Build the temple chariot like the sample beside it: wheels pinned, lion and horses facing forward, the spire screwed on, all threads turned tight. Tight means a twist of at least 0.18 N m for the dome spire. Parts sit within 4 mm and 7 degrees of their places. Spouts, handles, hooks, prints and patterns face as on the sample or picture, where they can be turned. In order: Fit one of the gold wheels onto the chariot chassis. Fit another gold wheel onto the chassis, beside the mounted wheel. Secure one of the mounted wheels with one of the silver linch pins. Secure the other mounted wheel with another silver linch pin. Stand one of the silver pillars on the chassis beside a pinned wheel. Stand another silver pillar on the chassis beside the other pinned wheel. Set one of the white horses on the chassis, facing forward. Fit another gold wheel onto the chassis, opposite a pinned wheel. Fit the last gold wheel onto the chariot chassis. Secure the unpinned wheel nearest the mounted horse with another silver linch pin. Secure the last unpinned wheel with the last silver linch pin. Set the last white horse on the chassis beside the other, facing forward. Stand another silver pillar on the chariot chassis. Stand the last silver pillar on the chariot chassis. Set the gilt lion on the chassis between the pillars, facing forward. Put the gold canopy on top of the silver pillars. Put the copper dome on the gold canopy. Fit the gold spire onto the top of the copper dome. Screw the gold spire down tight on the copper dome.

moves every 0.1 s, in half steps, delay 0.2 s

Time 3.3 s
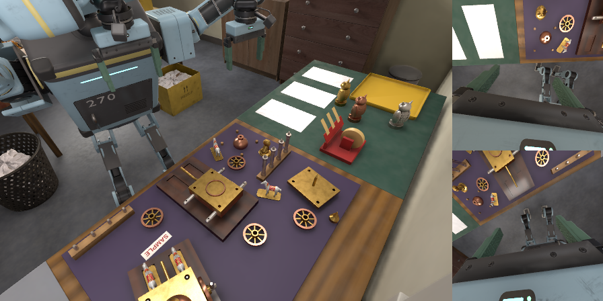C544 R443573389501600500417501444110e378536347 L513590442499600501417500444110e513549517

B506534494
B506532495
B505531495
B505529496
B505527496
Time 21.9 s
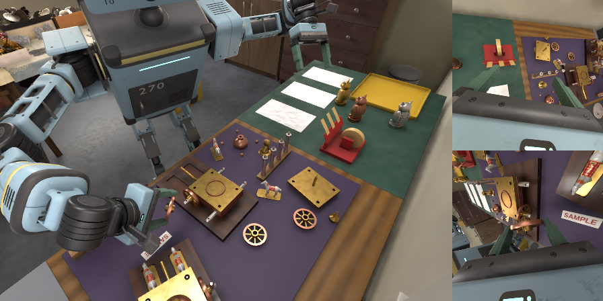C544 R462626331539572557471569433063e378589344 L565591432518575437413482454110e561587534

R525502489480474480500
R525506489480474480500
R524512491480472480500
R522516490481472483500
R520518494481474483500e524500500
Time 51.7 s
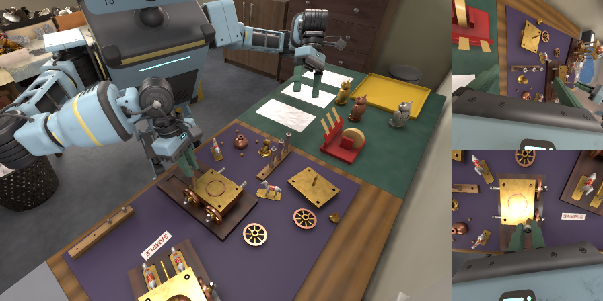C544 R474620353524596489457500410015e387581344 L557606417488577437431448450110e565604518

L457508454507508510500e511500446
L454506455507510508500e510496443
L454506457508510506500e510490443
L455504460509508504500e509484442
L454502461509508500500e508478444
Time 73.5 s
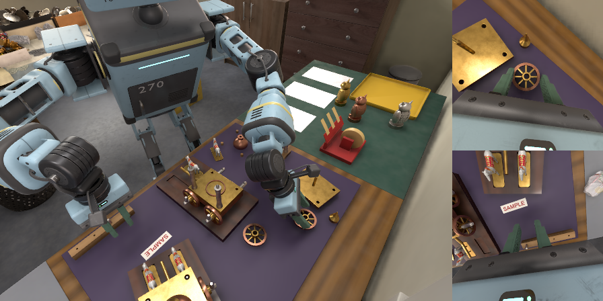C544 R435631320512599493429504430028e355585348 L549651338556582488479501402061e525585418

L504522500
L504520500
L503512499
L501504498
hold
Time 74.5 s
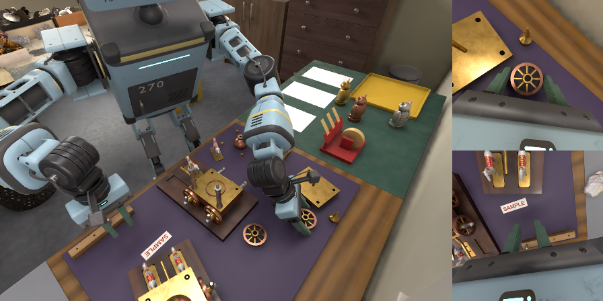C544 R435631320512599493429504430028e355584348 L550656338556582488479501402063e523588418

L500498500500500500490
L500486500500500500490
L499474502499500502500
L490472507489496510500
L483476512476492518500
L479482517473492521500
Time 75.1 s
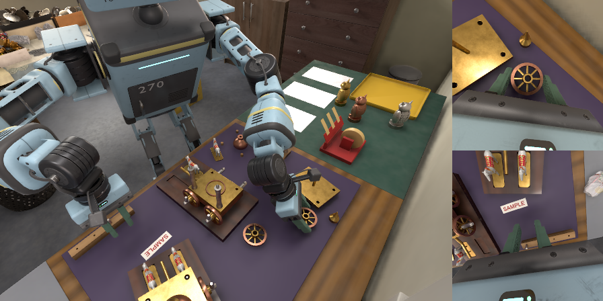C544 R435631320512599493429504430028e355585348 L550653338556582488479500402062e524586418

L477488521472492523500
L475490522473490525500
L473490521473490525500
L473492521476490524500
L474492523477490527500
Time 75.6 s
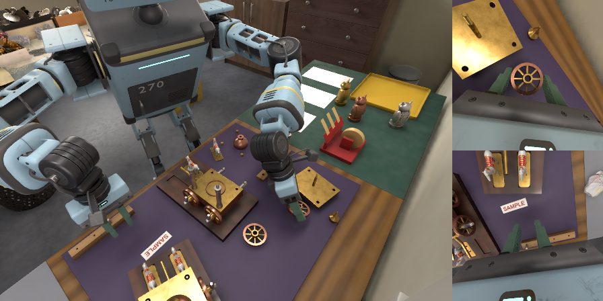C544 R435631320512599493429504430028e355585348 L544649343541587472489474404062e542579430

L474492523479490528500
L474492523479492528500
L472492523479492528500
L472494523480490528500e532508545
L472494523481490531500e528510544
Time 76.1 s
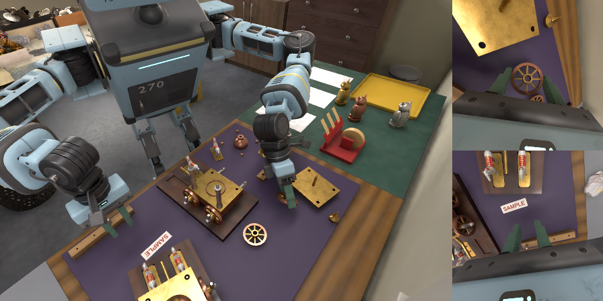C544 R435631320512599493429504430028e355585348 L536647349522587456507453412062e554580442

L472492523481492531500
L474490523483492532500
L473492525485492533500
L471494524485494533500
L471496524486494531500
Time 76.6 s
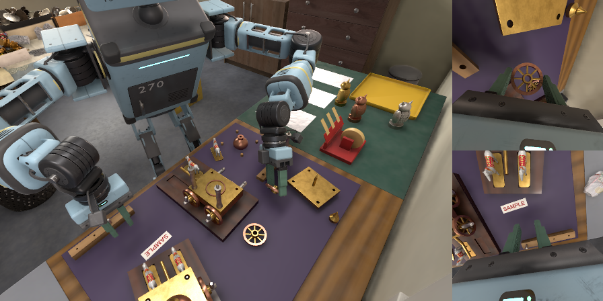C544 R435631320512599493429504430028e355584348 L529644355502582442530444422062e562584455

L472494523488494532500
L472494523489494534500
L470496523489494534500
L468498523489496534500e509520537
L467502520491498535500
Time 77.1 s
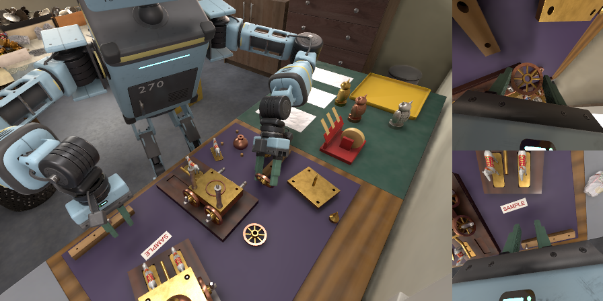C544 R435631320512599493429504430028e355584348 L521643362482572432552448432062e566590467

L467508514492498536500
L472514503495498531500
L476518496496498524500
L485512493496498514500
L495504498498500505500
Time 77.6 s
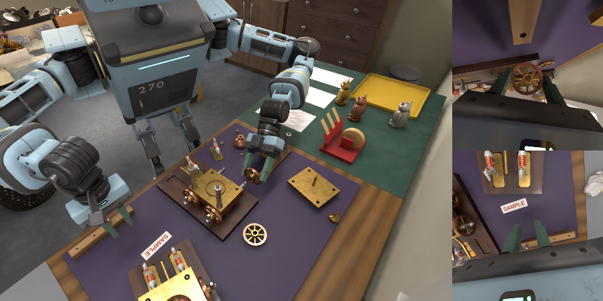C544 R435631320512599493429504430028e355585348 L513644366464558427568463437062e567597474

hold
hold
L496500498
L494500495
L493500492
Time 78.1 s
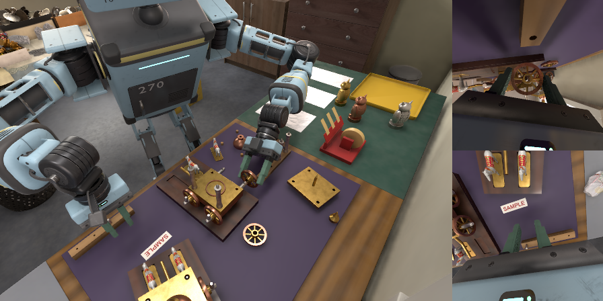C544 R435631320512599493429504430028e355585348 L511645365461554425571466438062e567600474

L492500490
L486500483
L481500478
L478500475
L478500475
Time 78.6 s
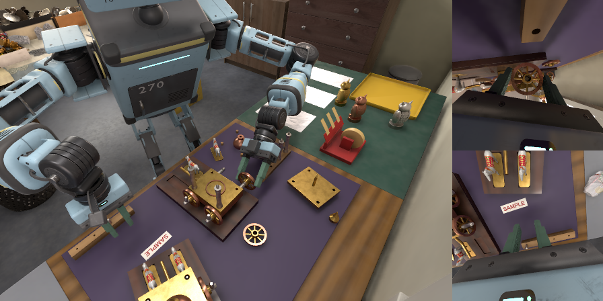C544 R435631320512599493429504430028e355585348 L508645363461554426571466438062e566601471

L484498482
L492498490e496494485
Le499492493
hold
L500500500
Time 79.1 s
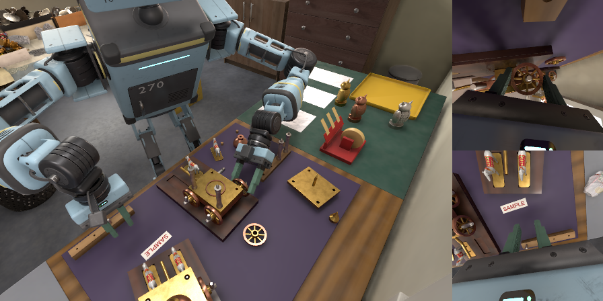C544 R435631320512599493429504430028e355585348 L503645357461554426571466438062e563603465

hold
L500500500500500500510
hold
hold
hold
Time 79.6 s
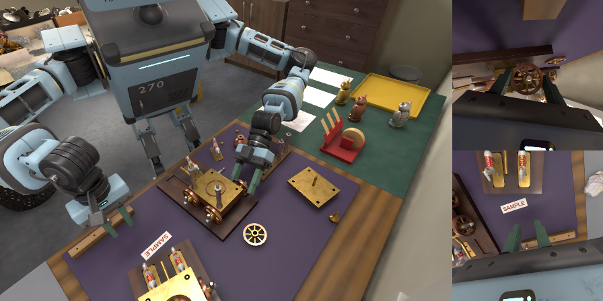C544 R435631320512599493429504430028e355585348 L503645357461554426571466438069e563602464

L501498503
L506486511
L512466521502500501500
L515444520507502503500
L517430506514504504500
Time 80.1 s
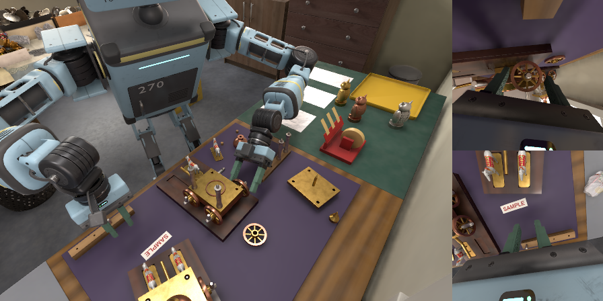C544 R435631320512599493429504430028e355585348 L504643359461554426571466438072e564601465

L520432472517506506500
L520446441519508506500
L518474418518508508500
L516508411518506508500
L516536417519506506500
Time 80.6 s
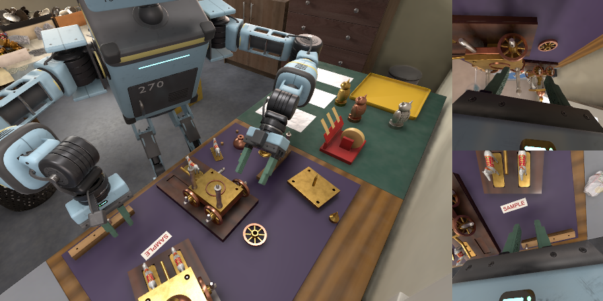C544 R435631320512599493429504430028e355585348 L510627352455562435569478431072e564589461

L514552425517506506500
L508564438517504506500
L505570450515502505500
L501566463513502501500
L499556478510502502500
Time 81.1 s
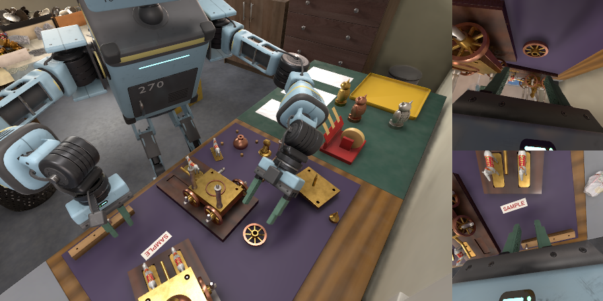C544 R435631320512599493429504430028e355585348 L513639332448568449566495425072e549595438

L498536490
hold
hold
L500500500501500498500
hold
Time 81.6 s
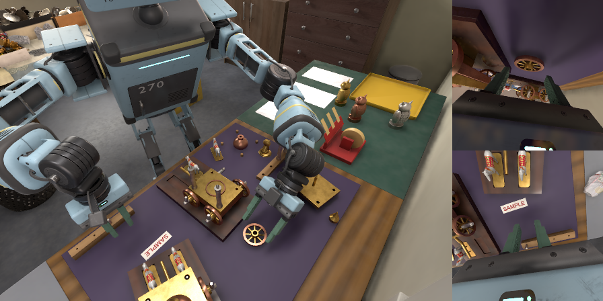C544 R435631320512599493429504430028e355585348 L513649327446570454565500424072e537600429

hold
L499512497500496500500
L494528493500490500500
L492534494500490500500
L494528495
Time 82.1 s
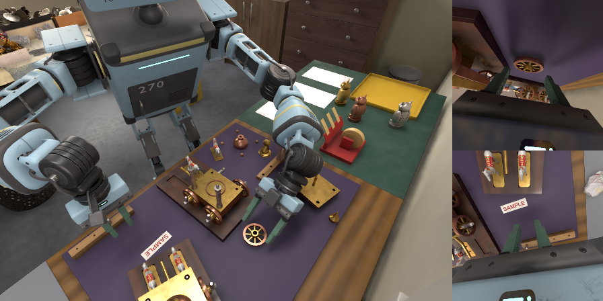C544 R435631320512599493429504430028e355585348 L513650327447571453566500425072e537600429

L497514497
hold
hold
L502502501500500500460
L500502500500500500460
L500500500500500500460
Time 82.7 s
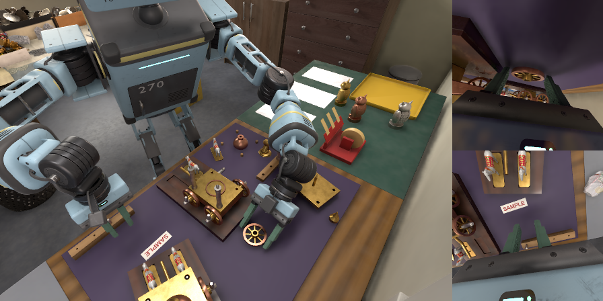C544 R435631320512599493429504430028e355585348 L511655326449571451569500427072e536603429

L500500500500500500490
L500498500500500500490
L500490500500500500490
L500476500
L504468502494508495500
L508466506484518486500
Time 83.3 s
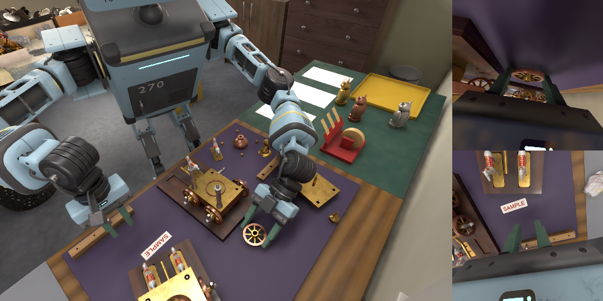C544 R435631320512599493429504430028e355585348 L511655326449571451569500427063e536602429

L512470512480524480500
L512474517480526480500
L513476519479528479500
L514478522479526479500
L513480524480526480500
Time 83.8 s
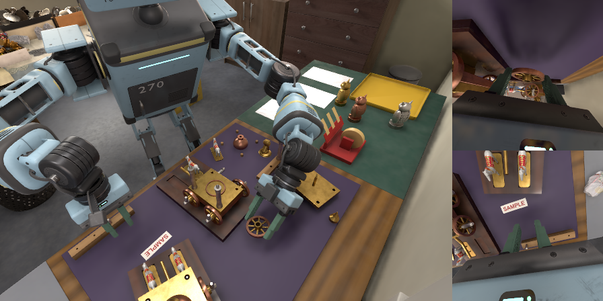C544 R435631320512599493429504430028e355585348 L514647328450571450555482419063e542599432

L513482525480526480500
L510482526480526480500
L509484528479526477500e530488531
L509486528481526478500
L508488530480526480500
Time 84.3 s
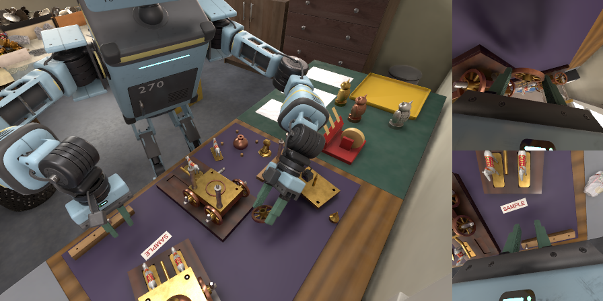C544 R435631320512599493429504430028e355585348 L517642335451571449528457414063e550598440

L506488529480526480500
L506488531481526478500
L503490532481526478500
L501490531481526478500
L501492531481526478500
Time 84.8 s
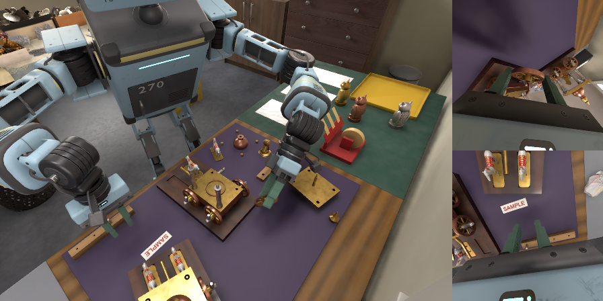C544 R435631320512599493429504430028e355585348 L519638343453571447497439421063e556596448

L501492531481526478500
L500494533481526478500
L499494532481526478500
L497494531481526478500
L494494532481526478500
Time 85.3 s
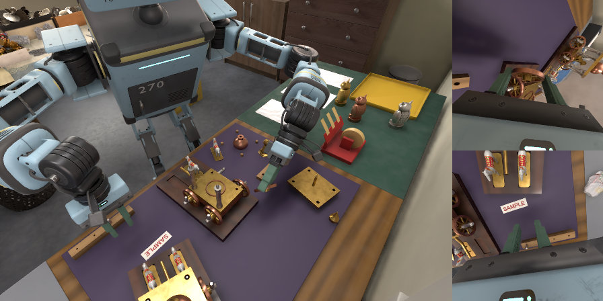C544 R435631320512599493429504430028e355585348 L519636352454570446466430438063e561596457

L492496532482524476500
L492498532484524477500
L492498532484526477500
L490498531481526478500e510494526
L489500530481526478500e509492524
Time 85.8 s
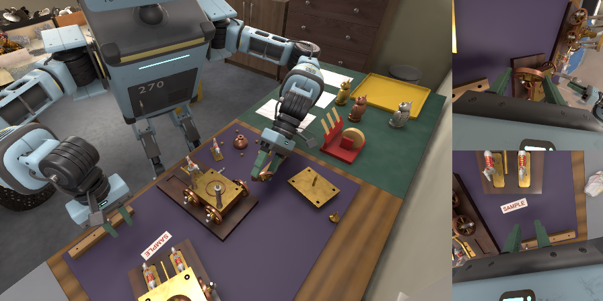C544 R435631320512599493429504430028e355585348 L518635360456570444439431462063e565595465

L487502529482526476500
L484502530484526477500
L485502528484526477500
L483504527484526477500
L481506527482526476500
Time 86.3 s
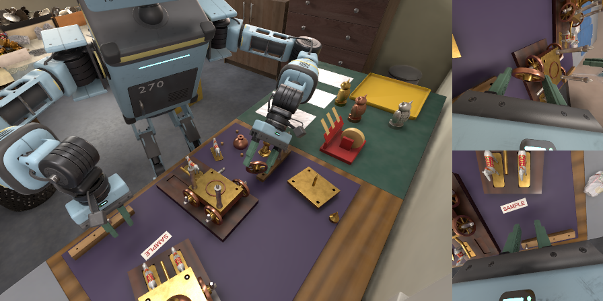C544 R435631320512599493429504430028e355585348 L514635369457570443419442490063e567594472

L479508526482524476500
L480508524485524475500
L479508521485526475500
L476510518482526476500
L475512517482526476500
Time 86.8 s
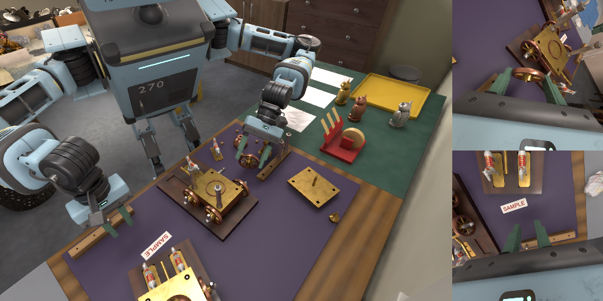C544 R435631320512599493429504430028e355585348 L509637376459570442409463519063e568595476

L473512516485526475500
L475514513485524475500
L474516510485524475500
L473516507485526475500e497500488
L472518503485526475500e497500483
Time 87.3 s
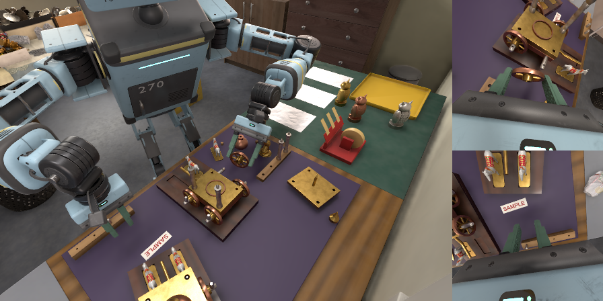C544 R435631320512599493429504430028e355584348 L503640380460570440412489545063e568596477

L474518495486524478500
L477520492487520481500e493504477
L485514493491512487500e495498482
L495506498
hold
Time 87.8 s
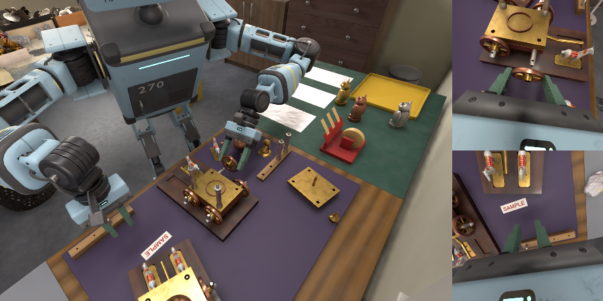C544 R435631320512599493429504430028e355585348 L495645381462570439424514564063e567597472

L500500500
hold
L497498497
L492496494
L491496491
L492498490
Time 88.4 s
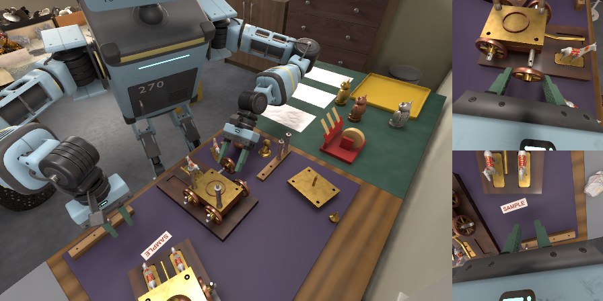C544 R435631320512599493429504430028e355585348 L495645380462569439426517565063e567597471

L489500486
L482500481
L478500475e489494466
L477498474e488482459
L483498479e490484469
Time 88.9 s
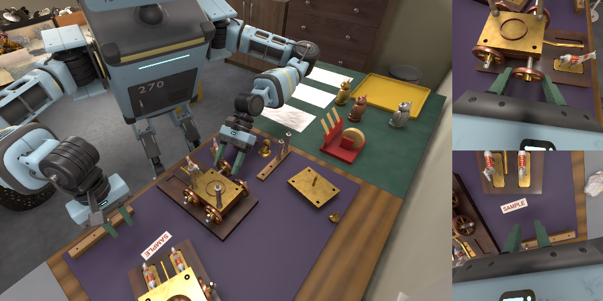C544 R435631320512599493429504430028e355585348 L491645376462569439426517565063e565597466

L491500487
L494498493
L498500499
hold
hold
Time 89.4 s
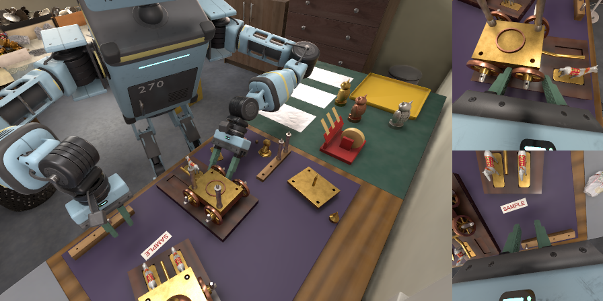C544 R435631320512599493429504430028e355584348 L487645372462569439426517565063e562595459

R500500500500500500493 L500500500500500500510
L500500500500500500509
hold
hold
R496500505502502501500 L503496503
R478500519503512503500 L508480512
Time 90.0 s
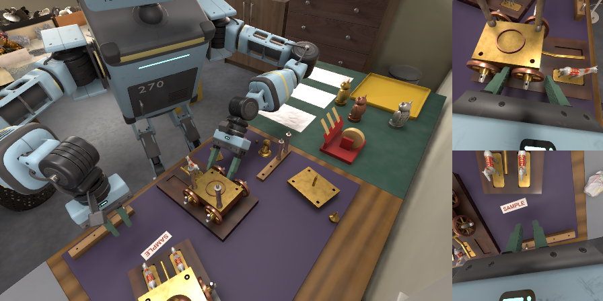C544 R435631320512599493429504430021e355584348 L487645372462569439426517565072e562595459

R459506532505520504500 L518464524503498499500
R443520542506526507500 L534458535513490500500
R437534546507530510500 L550460545522482501500
R439542547507530510500 L562462548526476501500
R447542540507526508500 L565462550526476501500
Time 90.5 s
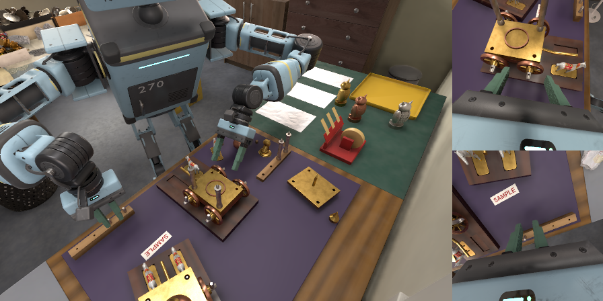C544 R425634327507600495418503443021e349585350 L493638378465573441422513562072e565590464

R463538529506518507500 L565460550527474499500e513454543
R479530517503512503500 L565462550527474499500e510452542
R490518507 L567462550527474499500e510460546
L567462550525472498500
L567460550524470496500
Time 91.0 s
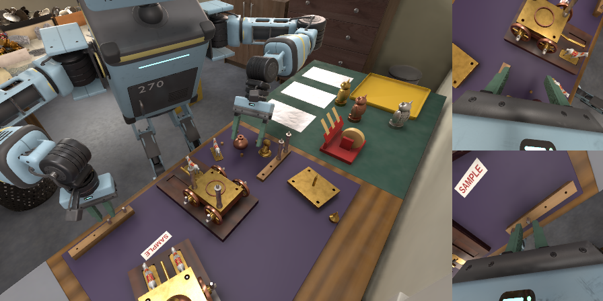C544 R415644335501600499409501459021e340588355 L511627391478586454410500543072e570578476

L567462550522472495500
L568466549522472495500
L564474547520474494500
L553488537516478494500
L537502526511486496500
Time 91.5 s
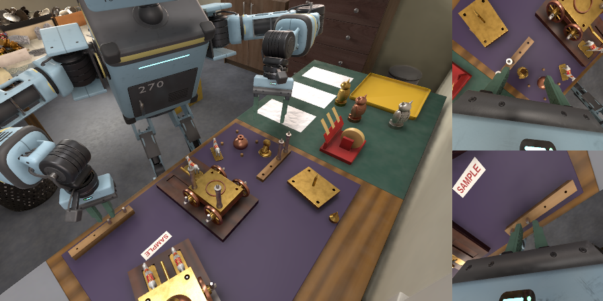C544 R414644335501600499409501459021e339588355 L529617404492595469402498518072e571572488

L517506512505494498500e500492511
Le499494502
hold
hold
R500514500502490501500
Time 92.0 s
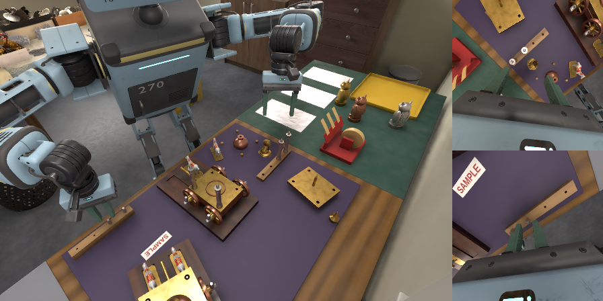C544 R414644335501600499409501459021e339588355 L535617409497597475400499509072e571570492

R499528502502480501500
R499530502500484500500e500500500
R500522500e500498500
R500510500
R500504500
